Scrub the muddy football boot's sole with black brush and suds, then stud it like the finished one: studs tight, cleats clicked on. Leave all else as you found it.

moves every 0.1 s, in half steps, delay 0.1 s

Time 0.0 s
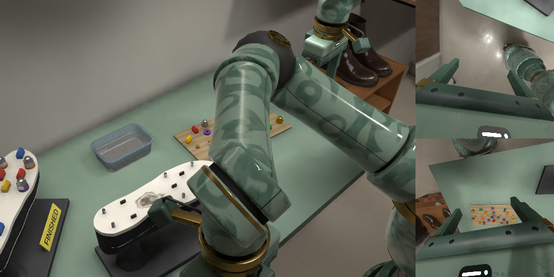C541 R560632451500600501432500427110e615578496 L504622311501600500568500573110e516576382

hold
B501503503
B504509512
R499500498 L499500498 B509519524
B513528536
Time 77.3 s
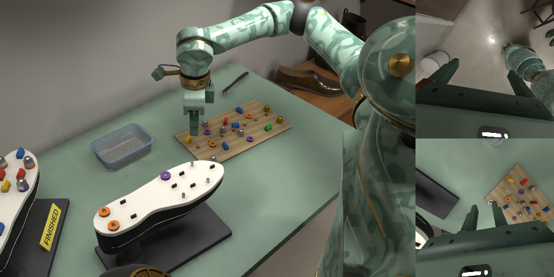C541 R492665453500600499508501600031e557606485 L506622217501600500523500597110e482576286

R522544576502538501500
R522542576502538501500
R522544576500538500500
R520548573500538500500
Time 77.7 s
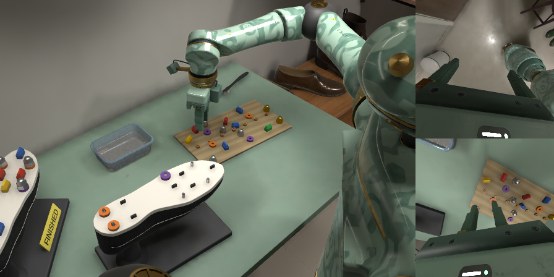C541 R496674469500600500535500594031e566610488 L506622217501600500523500597110e482576286

R518548565500534500500
R511544544502522501500
R507536522502510501500e500504500
R502522507500504500500
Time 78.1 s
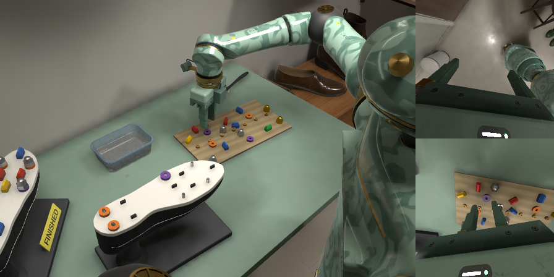C541 R500684480500600500554500584031e569613488 L506622218501600500523500597110e482576286

hold
hold
hold
hold
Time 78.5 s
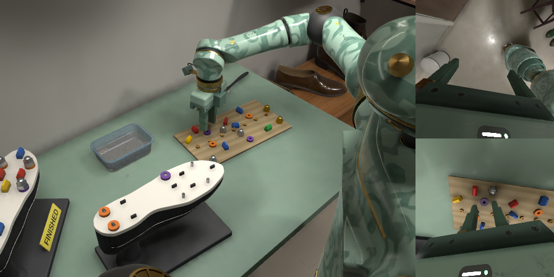C541 R500686481500600500555500584031e569613488 L506622218501600500523500597110e482576286

hold
R501498498
hold
R501498498
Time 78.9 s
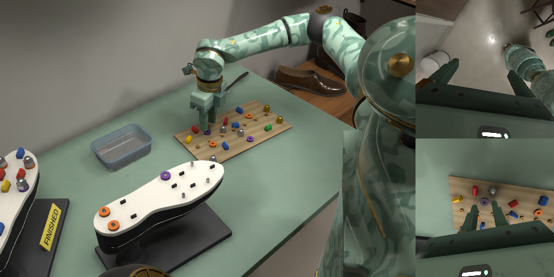C541 R500686481500600500555500584031e569613488 L506622218501600500523500597110e482576286

hold
hold
R500512500
R500524500
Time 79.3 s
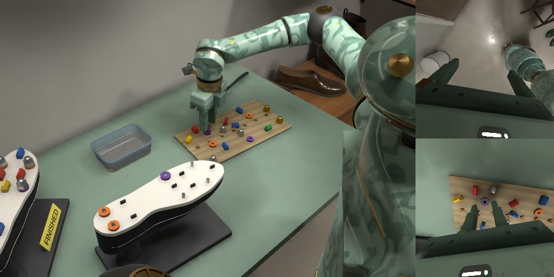C541 R500686481500600500555500584031e569613488 L506622218501600500523500597110e482576286

R500530500
R500526500
R500516500
hold
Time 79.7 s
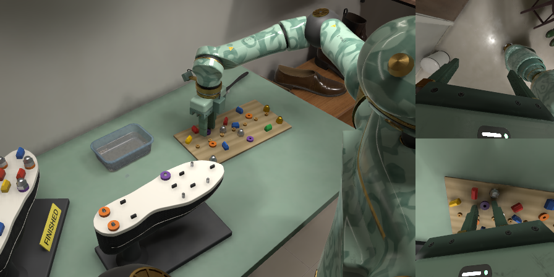C541 R499692481500600500555500584031e567615488 L506622218501600500523500597110e482576286

R500500500
R500498500502500501469
hold
hold
